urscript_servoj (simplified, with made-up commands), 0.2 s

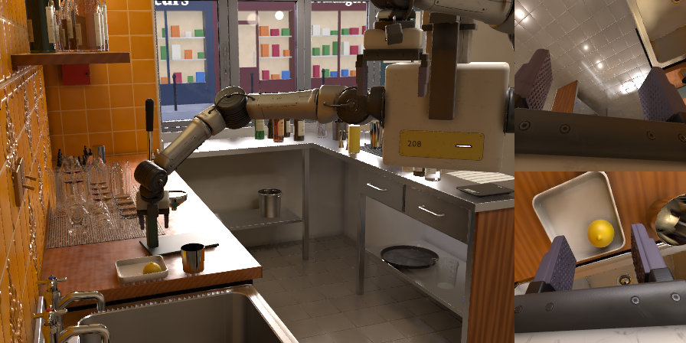R joints 9 91 -48 67 -93 68 -51, 230 -808 163, -32 -21 -92, -54 84 -1, 60. L joints 125 -3 -110 50 130 -97 49, 579 -42 604, 0 0 -100, 0 -100 0, 94. Torso joints 593. Camera 1596 142 684, -89 -39 -22, -40 92 -2
right: servoj([0.1613, 1.5913, -0.8399, 1.1653, -1.6234, 1.1799, -0.8975])
right: rq_move(91)
left: servoj([2.1786, -0.0515, -1.9216, 0.8746, 2.2670, -1.6993, 0.8616])
left: rq_move(0)
set_torso([0.593])

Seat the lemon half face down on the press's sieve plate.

right: servoj([0.2156, 1.4356, -0.7962, 1.0153, -1.6371, 1.1520, -0.9816])
